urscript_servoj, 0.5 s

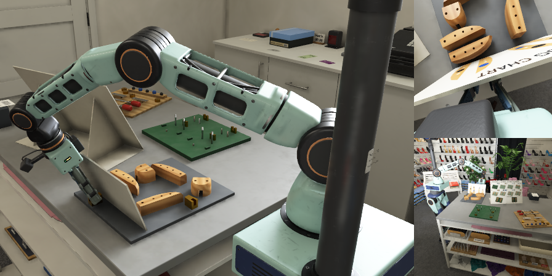R joints -31 64 -10 59 -13 72 127, 598 175 42, -5 -42 -91, -100 10 1, 21. Torso joints 429. Base. Camera -332 624 638, 67 -62 -40, -67 -74 1
servoj([-0.5461, 1.1154, -0.1665, 1.0258, -0.2253, 1.2562, 2.2194])
rq_move(217)
set_torso([0.429])
set_base([0.000, 0.000, 0.0000])

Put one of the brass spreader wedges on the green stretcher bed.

servoj([-0.6022, 1.1944, -0.1568, 0.7914, -0.2015, 1.4295, 2.2483])
rq_move(233)
